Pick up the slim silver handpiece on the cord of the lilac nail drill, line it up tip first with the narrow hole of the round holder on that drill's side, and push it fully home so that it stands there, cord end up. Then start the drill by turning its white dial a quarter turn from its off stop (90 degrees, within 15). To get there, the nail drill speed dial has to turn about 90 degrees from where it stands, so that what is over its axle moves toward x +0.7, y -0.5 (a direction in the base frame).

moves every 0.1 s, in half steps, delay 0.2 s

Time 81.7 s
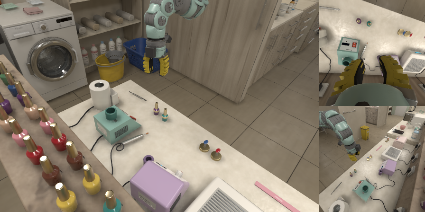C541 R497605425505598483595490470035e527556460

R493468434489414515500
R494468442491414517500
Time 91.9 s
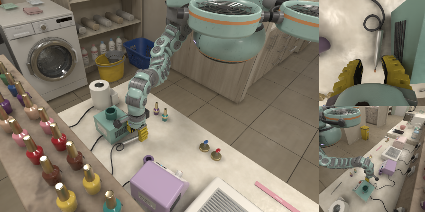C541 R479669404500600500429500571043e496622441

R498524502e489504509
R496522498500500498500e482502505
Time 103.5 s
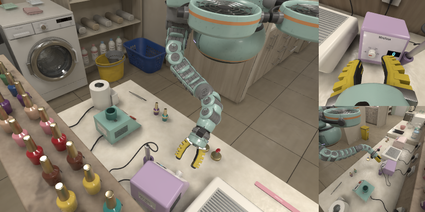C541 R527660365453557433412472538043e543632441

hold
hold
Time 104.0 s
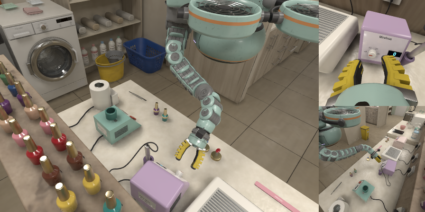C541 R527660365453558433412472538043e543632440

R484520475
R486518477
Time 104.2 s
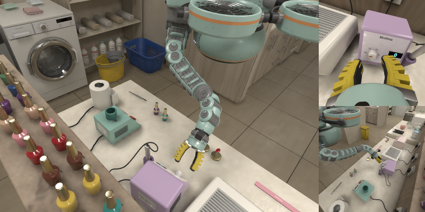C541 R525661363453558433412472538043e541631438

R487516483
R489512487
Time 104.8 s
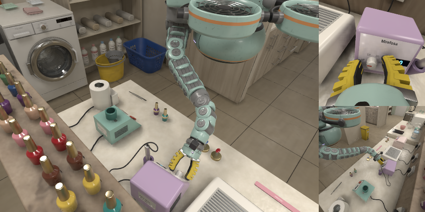C541 R521666357453558433412472538043e537628432

hold
R500500500500500500467
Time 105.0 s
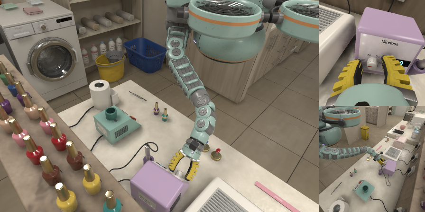C541 R521666357453558433412472538043e537628432

hold
hold
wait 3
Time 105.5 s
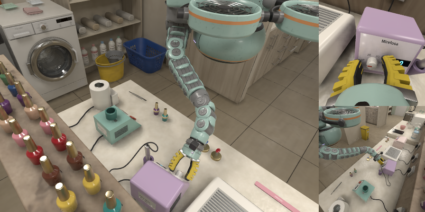C541 R521666357453558433412472538043e537628432

hold
hold
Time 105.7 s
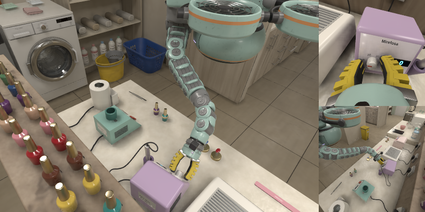C541 R521666357453558433412472538033e537628432

hold
hold
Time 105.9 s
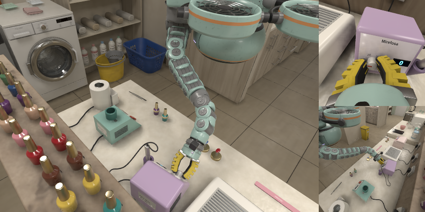C541 R521666357453558433412472538018e537628432

R500502498500502496500
R500502498491514485494
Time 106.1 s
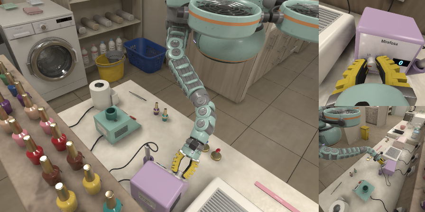C541 R521666357453558433412472538017e537628432

R500502498478528468500
R500502500464544451500
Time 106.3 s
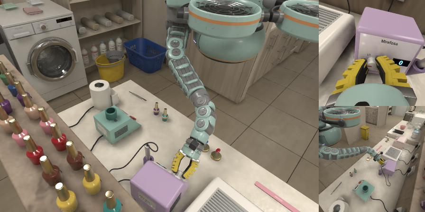C541 R521666357453558433412473539017e537628432

R500502500455556437500
R500502498451562430500
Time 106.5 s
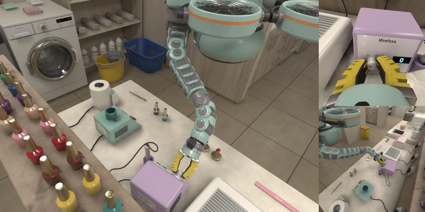C541 R521666357453558434414485548017e537629432

R500502498450562428500
R498502500450562428500
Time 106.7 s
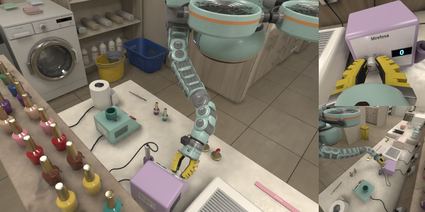C541 R521666357453558433425512564017e539631433

R498502500451562430500
R498502500459552441500
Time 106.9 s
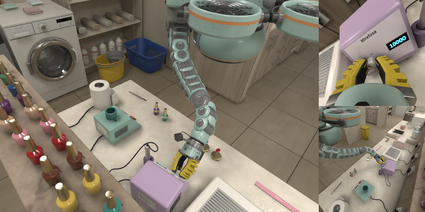C541 R521666357453558433447542574017e539632433

R498502500471536458500
R498502500484520477500
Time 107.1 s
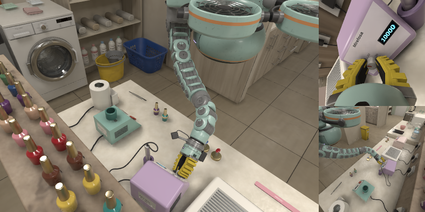C541 R521666357453558433477565572017e540633433

hold
hold
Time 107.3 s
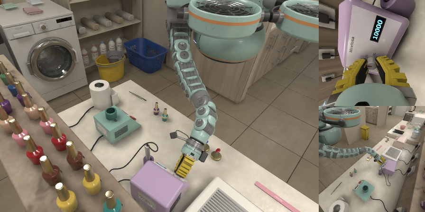C541 R521666357453558433499575566017e540633433

hold
R498502500500500500537
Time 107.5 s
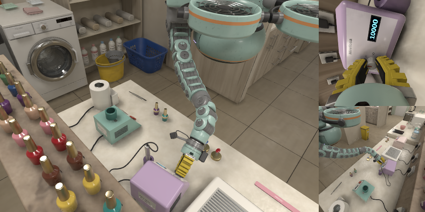C541 R521666357453558433504577564017e540633433

hold
hold
R500500498
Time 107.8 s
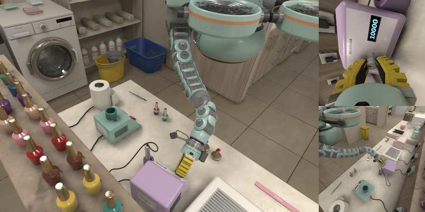C541 R521666357453558433504577564017e540633433

hold
hold
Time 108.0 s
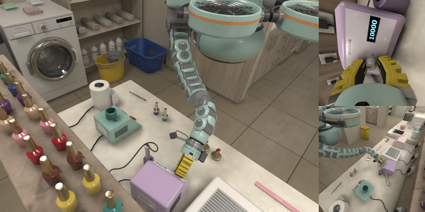C541 R521666357453558433504577564029e540633433

hold
hold
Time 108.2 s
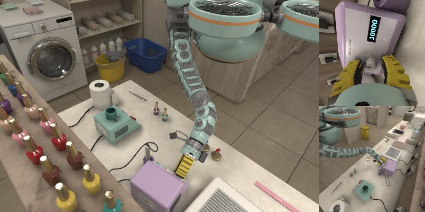C541 R521666357453558433504577564046e540633433

R504494506
R511486515
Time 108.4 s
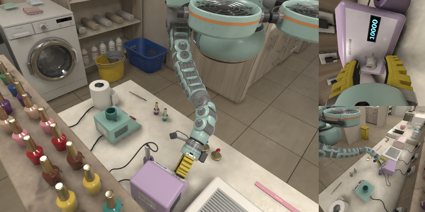C541 R521666357453558433504577564053e540633433

R520472527
R527452540
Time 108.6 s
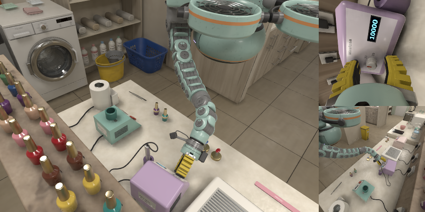C541 R521666357453558433504577564053e540633433

R529442542
R523446534
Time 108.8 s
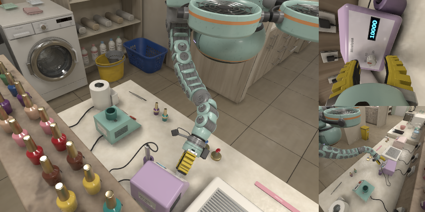C541 R523663360453558433504577564053e542635436

R515458519
R509474509
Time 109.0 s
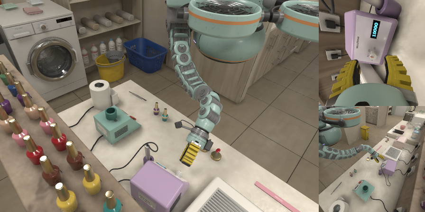C541 R526657365454558433504577564053e545636440

R502486506
hold
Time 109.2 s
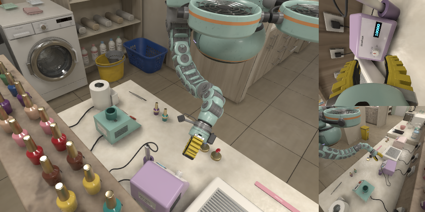C541 R528652367454558433504577564053e547635441

hold
hold
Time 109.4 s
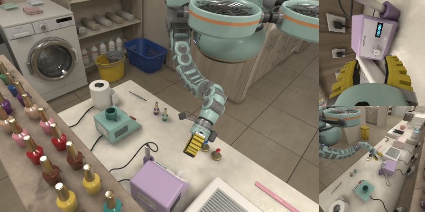C541 R529650368453558433504577564053e548634442

hold
hold
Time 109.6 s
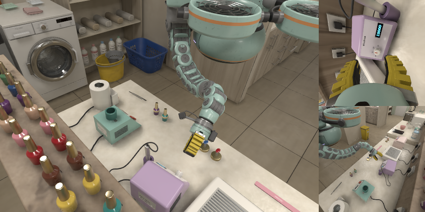C541 R528650368453558433504577564053e548634442

hold
hold
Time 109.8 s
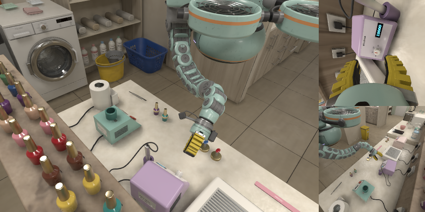C541 R529650368453558433504577564053e548634442

hold
hold
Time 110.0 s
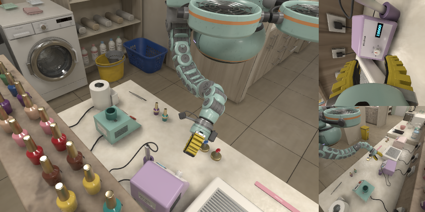C541 R529650368453558433504577564053e548634442

hold
hold
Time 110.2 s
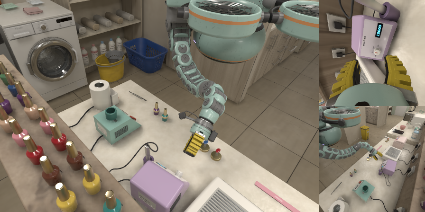C541 R529650368453558433504577564053e548634442

done
